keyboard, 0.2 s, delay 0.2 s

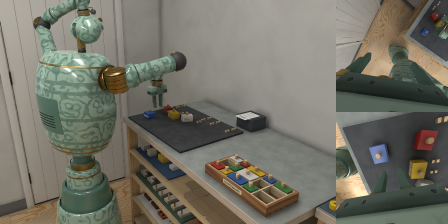R -66 580 1704, 1 100 -1, 81 -1 59, 28. L -459 195 1775, 6 100 7, 78 0 -63, 110. Base. Camera 680, 0 34 94, 100 1 0

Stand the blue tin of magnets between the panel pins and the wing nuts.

R> a13 f4 w6
